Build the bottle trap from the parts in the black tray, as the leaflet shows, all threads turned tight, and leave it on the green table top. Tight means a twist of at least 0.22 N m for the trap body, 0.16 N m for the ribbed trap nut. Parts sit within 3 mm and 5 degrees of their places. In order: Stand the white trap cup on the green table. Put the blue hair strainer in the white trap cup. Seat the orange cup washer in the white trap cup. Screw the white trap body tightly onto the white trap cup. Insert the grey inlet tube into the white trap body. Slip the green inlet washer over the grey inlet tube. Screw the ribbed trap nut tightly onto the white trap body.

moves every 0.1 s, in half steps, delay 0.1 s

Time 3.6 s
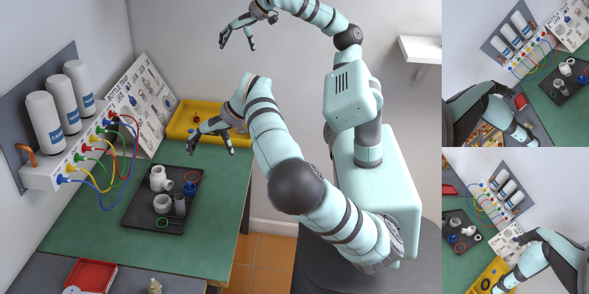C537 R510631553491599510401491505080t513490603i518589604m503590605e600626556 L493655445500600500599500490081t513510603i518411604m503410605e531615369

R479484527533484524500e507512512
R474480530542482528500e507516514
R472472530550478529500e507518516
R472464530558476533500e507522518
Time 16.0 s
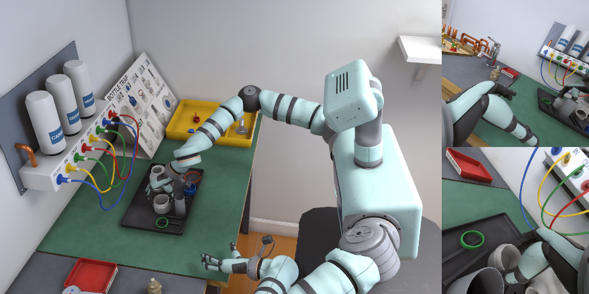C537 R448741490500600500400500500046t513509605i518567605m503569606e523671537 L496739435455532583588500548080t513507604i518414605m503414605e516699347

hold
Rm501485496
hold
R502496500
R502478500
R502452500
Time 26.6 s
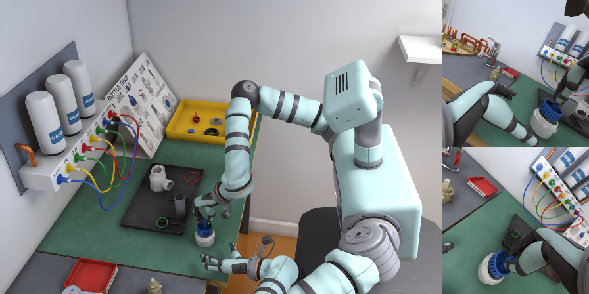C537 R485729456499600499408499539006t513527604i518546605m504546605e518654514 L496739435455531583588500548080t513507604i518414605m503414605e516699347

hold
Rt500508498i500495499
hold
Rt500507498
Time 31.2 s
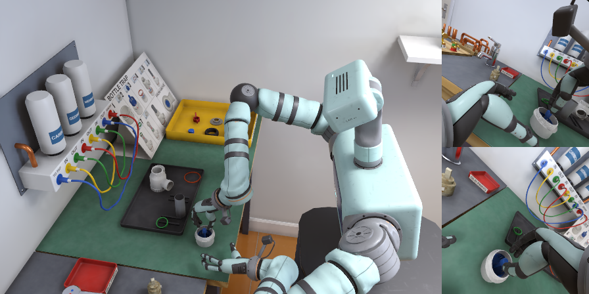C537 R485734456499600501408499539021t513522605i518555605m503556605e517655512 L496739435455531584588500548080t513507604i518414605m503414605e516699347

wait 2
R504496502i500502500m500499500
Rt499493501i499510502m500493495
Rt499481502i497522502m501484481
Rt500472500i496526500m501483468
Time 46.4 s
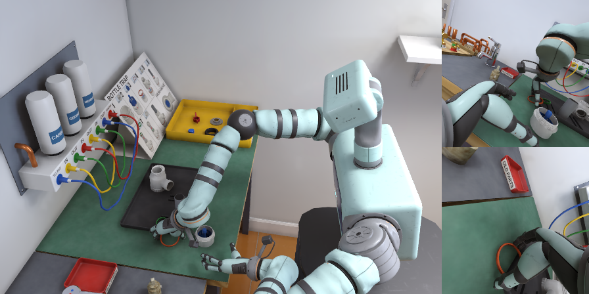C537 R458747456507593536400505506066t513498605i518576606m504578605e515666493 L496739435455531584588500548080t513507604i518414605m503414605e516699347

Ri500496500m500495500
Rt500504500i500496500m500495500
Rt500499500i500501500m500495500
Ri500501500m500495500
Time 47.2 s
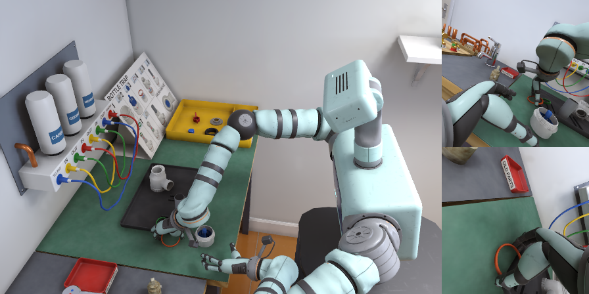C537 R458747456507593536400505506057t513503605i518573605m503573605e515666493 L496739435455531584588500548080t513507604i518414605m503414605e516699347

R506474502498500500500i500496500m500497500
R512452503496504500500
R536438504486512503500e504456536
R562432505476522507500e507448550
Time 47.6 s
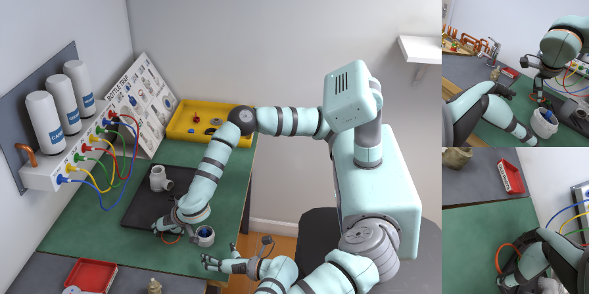C537 R460741456507594533400505509057t513503604i518573605m503573605e515659497 L496739435455531584588500548080t513507604i518414605m503414605e516699347

R578446506472528510500e511452551
R584464505470532510500e511468553
R580484504472530510500
R568500504476526509500
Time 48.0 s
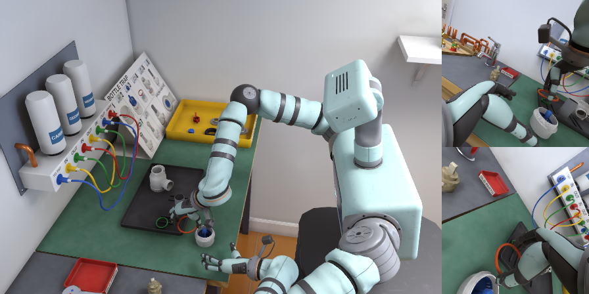C537 R477731456504599511404501529057t513503604i518573605m503572605e518651508 L496739435455531584588500548080t513507604i518414605m503414605e516699347

R546514503484516505500
R524522503492508502500
R510516501
R506508502
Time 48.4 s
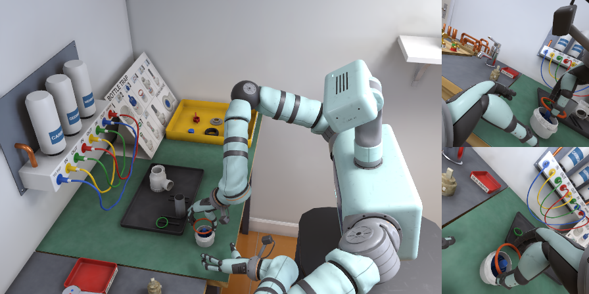C537 R485735456500600501408500539057t513503604i518573605m503572605e517653510 L496739435455532583588500548080t513507604i518414605m503414605e516699347

hold
hold
hold
R502502500498500500500
R504508502
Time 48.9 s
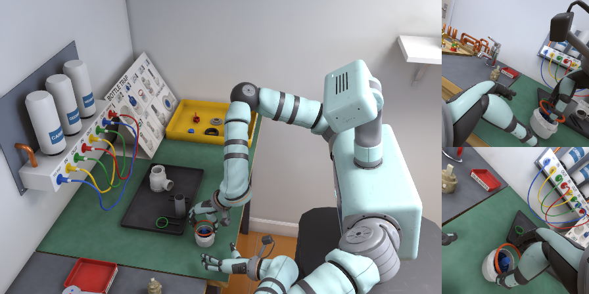C537 R485735456501600501408500539057t513503604i518573605m503572605e517654510 L496739435455531584588500548080t513507604i518414605m503414605e516699347

R504508502
R502506502
R502504500
R502502500
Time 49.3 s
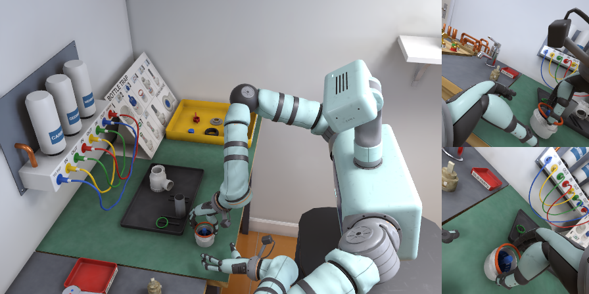C537 R485738456501600500408501539057t513503604i518573605m503572605e517655510 L496739435455531584588500548080t513507604i518414605m503414605e516699347

hold
hold
hold
R502500502
R502502502498500498500
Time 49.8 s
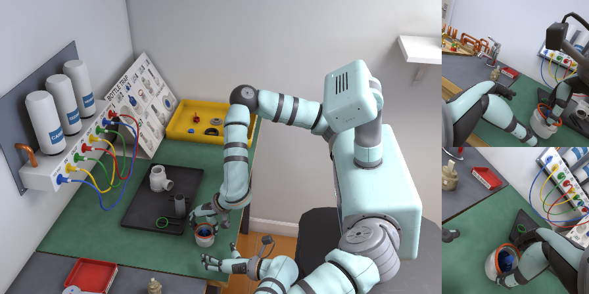C537 R485738456501600500408501539057t513503604i518573605m503572605e517656510 L496739435455531584588500548080t513507604i518414605m503414605e516699347

R502504502
R502508502
R502510500
R502510500
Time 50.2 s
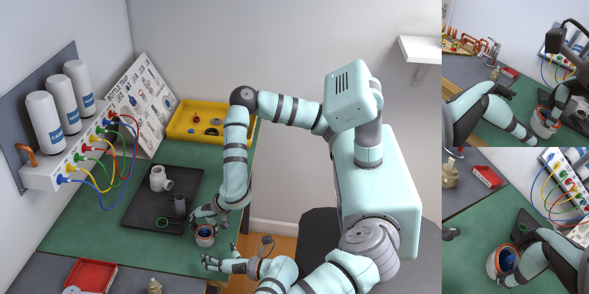C537 R485740456502600499408502539057t513503604i518573605m503572605e516657510 L496739435455532583588500548080t513507604i518414605m503414605e516699347

R502506502
R502502502
R502500502
hold
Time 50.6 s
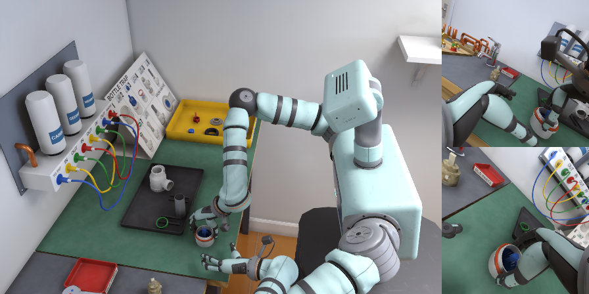C537 R485742456502600499408502539057t513503604i518573605m503572605e516658510 L496739435455531584588500548080t513507604i518414605m503414605e516699347

hold
Rt501504500i499497500m500498500
R502496502t500501500i500499500m500499500
Rt500499500i500501500m500501500
Rt500499500i500502500m500502500
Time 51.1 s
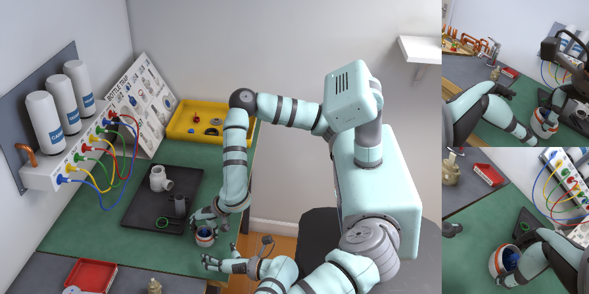C537 R485742456502600499408502539058t513502604i518573605m503572605e516658510 L496739435455531584588500548080t513507604i518414605m503414605e516699347

Rt500498500i500502500m500503500
R502492500t500498500i500503500m500503500
R502476500t500495500i500506500m500507500
R500458504t500496500i500506500
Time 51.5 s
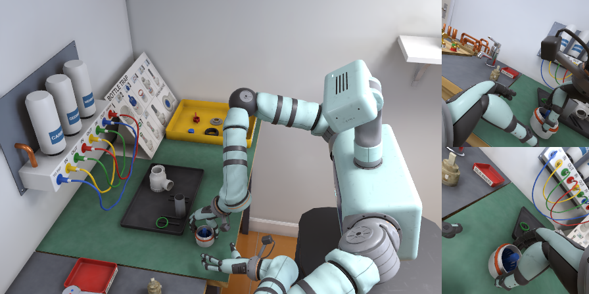C537 R485741456502600499408502539063t513500604i518576605m503576605e516657510 L496739435455531584588500548080t513507604i518414605m503414605e516699347

R493446514m500505500
R482440529i500502500
R463444556
R445452583502502500500
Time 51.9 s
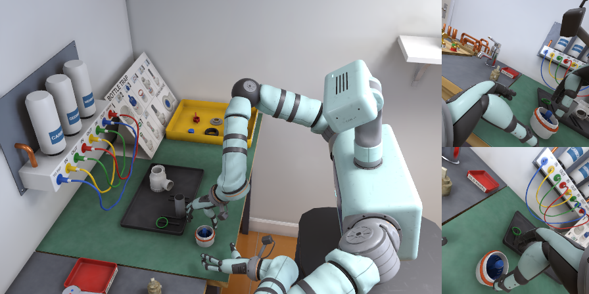C537 R482730461502600499408502538072t513496604i518581605m503581605e520649518 L496739435455531584588500548080t513507604i518414605m503414605e516699347

R431462600
R428470604500500502500
R428478604
R428482604
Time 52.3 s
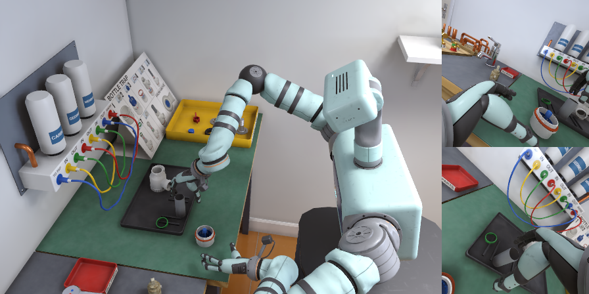C537 R466722482501600499408501539072t513496604i518581605m503581605e526648533 L496739435455532583588500548080t513507604i518414605m503414605e516699347

R428488606502500502500
R428492604
R433498600
R439506590
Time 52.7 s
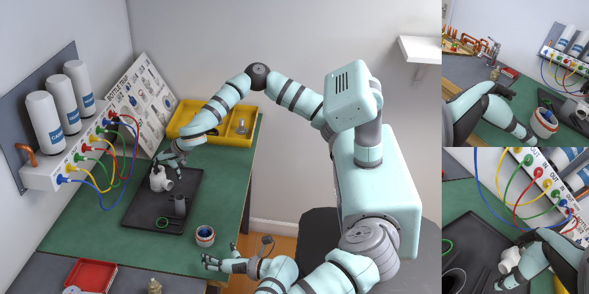C537 R450721505501600500408501539072t513496604i518581605m503582605e528653540 L496739435455532583588500548080t513507604i518414605m503414605e516699347

R456514565
R474518538
R489516517
R498510502
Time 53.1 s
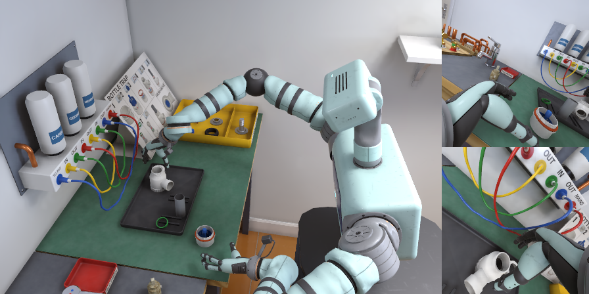C537 R441724518501600500408501539072t513496604i518581605m503582605e527658541 L496739435455532583588500548080t513507604i518414605m503414605e516699347

hold
R504498498500500502500
hold
hold
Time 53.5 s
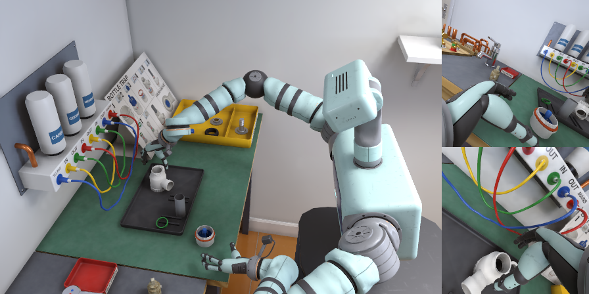C537 R441726518500600500408500539072t513496604i518581605m503582605e527659541 L496739435455532583588500548080t513507604i518414605m503414605e516699347

hold
hold
R502496498
R502498496
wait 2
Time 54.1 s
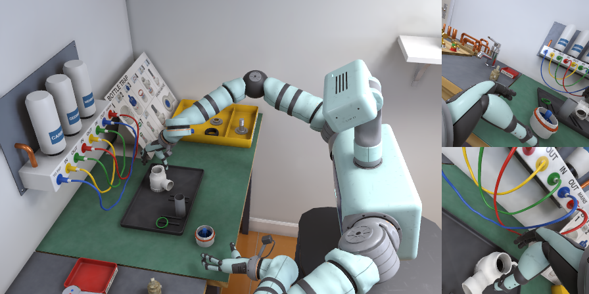C537 R441726518500600500408500539072t513496604i518581605m503582605e527659540 L496739435455532583588500548080t513507604i518414605m503414605e516699347

hold
R504512500t500507500i500495500m500494500 L493504518t500496500i500503500m500505500
R504528500t500512500i500489500m500489500 L484512537
R504530500t500513500i500489500m500488500 L477518551i500503500
R502522500t500512500i500489500m500488500 L471520558i500502500
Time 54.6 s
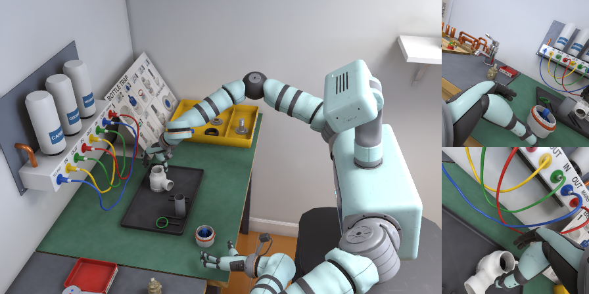C537 R441730518500600500408500539057t513504604i518574606m503574605e526661540 L494741441455531584588500548074t513505604i518417606m504418605e514702354

R502508500t500512500i500489500m500488500 L471522558t500498500e481514557
Rt500511500i500488500m500488500 L475520551t500501500m500501500e485512553
R504496500t500510500i500489500m500493500 L482514537t500494501i500506501m500504500e492510537
Rt500502499i500497499m500499499 L491508521t500501500i500499500m500501500
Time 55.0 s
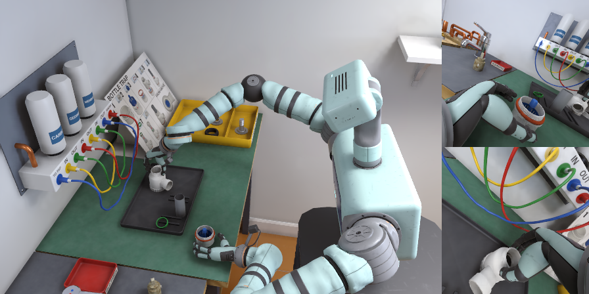C537 R441732518500600500408500539036t513514605i518562606m503562606e526662540 L487746453455531584588500548071t513503605i518419606m504420605e511706365

Rt500512497i499493498m500497498 L496502508t500492500i500504500m500502500
Rt501521495i499488497m500494498 Lt500503499i500498499m500498500
Rt501518497i499490498m500495499 Lt500501500i500501500m500499500
Rt501518497i500489498m500493499 Lt500504499i500497499m500498500
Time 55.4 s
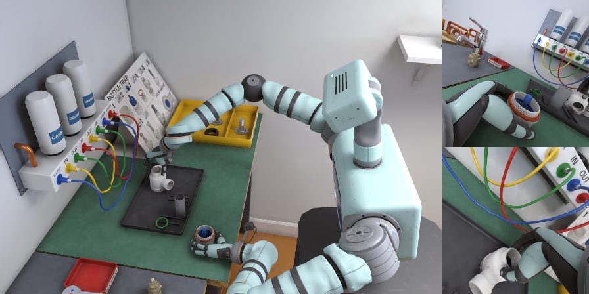C537 R441732518500600500408500539034t513515604i518562605m503562605e526662540 L486747455455532583588500548065t513499605i518421606m504421605e510706366

Ri500488497
hold
Rm501493498
hold
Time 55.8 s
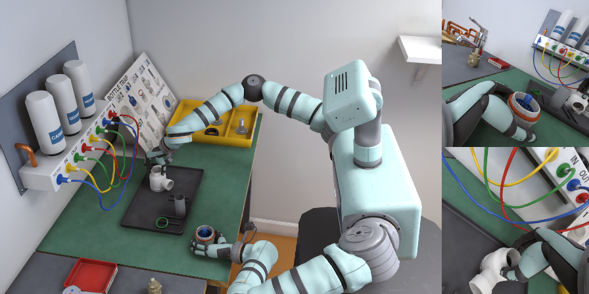C537 R441732518500600500408500539034t513515605i518561605m503562605e526662540 L486747455455532583588500548070t513502605i518419605m504420605e510706366

R502492500
R504476498
R508454494500498500500
R519430477500490500500
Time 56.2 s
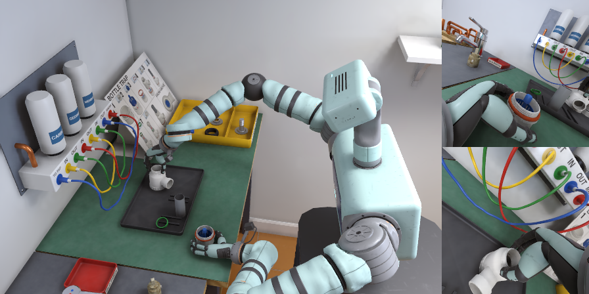C537 R441728517500600500408500538034t513515605i518561605m504562605e527659541 L486747455455532583588500548070t513502604i518419605m504420605e510706366

R532418458500482500500t502520496m500493498
R547424437500470500500t503522495i499487497m500492498
R560438421502462500500t503524493i499486496m500491497
R565452410500458500500t503525493i499485496
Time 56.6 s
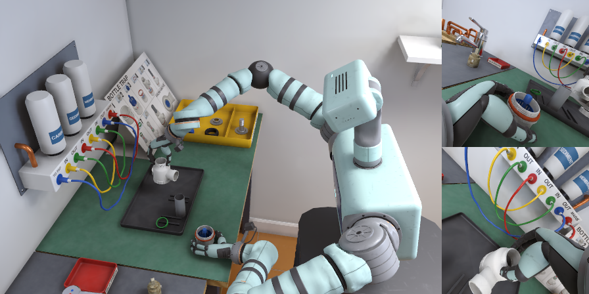C537 R451712505499600501402499518033t513515605i518561605m503562605e532649544 L486747455455532583588500548070t513502604i518419605m504420605e511706366

R567466406500454498500t502525493
R569480408500454498500
R569488406500456498500
R569496406500456498500
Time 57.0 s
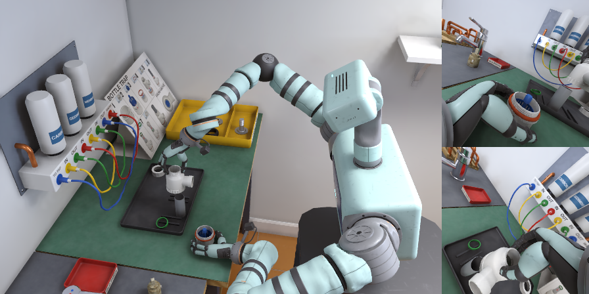C537 R465708485499600501401500485033t514515605i518561605m503562605e534645544 L486747455455532583588500548070t513502604i518419605m504420605e510706366

R567502406500454498500
R567510406498454498500
R567520410498456498500
R558530423500462500500
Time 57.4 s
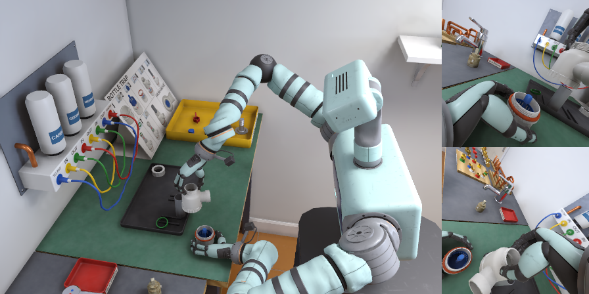C537 R479710465500600501412500453033t514515605i518561605m503562605e531646540 L486747455455532583588500548070t513502604i518419605m504420605e510706366

R547536437500470500500
R530534462498482498500
R515526483498492498500
R506516496t500522494i500487497m501492498
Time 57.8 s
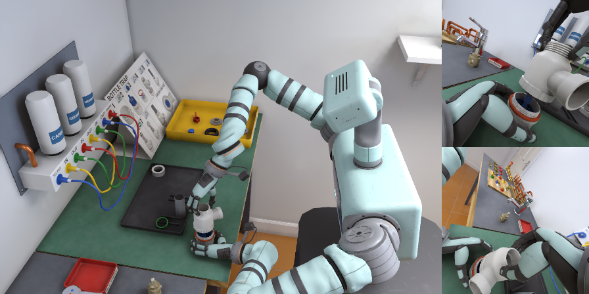C537 R486718456500600501420501440033t514515605i518561605m503562605e527650536 L486747455455532583588500548070t513502604i518419605m504420605e510706366

R502506500t500517496i500489498m501494498
R502500500
hold
Rt501518496m500493498
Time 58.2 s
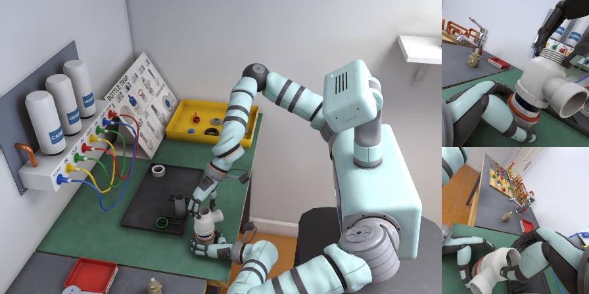C537 R486719456500600500420500440034t513515604i518561605m504562605e527651536 L486747455455532583588500548070t513502604i518419605m504420605e510706366

hold
hold
R504502498502500502500
R506506498
R504508498502500502500
